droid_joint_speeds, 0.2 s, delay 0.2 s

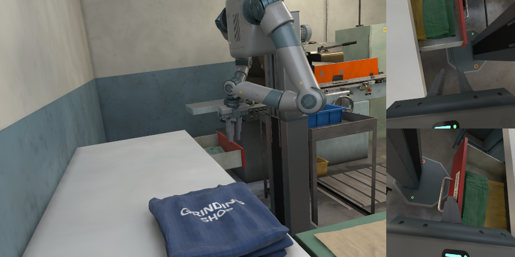R joints -45 45 -27 112 -146 22 -70, 112 -234 765, 25 49 -84, 96 1 29, 0. L joints -16 24 -39 136 15 -100 138, 212 107 883, 0 -19 -98, -100 0 0, 35. Torso joints 940. Base. Camera 683 1445 1287, -20 -95 -23, -97 23 -11

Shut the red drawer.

[0.20, -0.06, 0.00, -0.05, -0.07, 0.01, 0.02, 1.00, 0.00, 0.00, 0.00, 0.00, 0.00, 0.00, 0.00, 0.73, 0.000, 0.000, 0.000, 0.00]
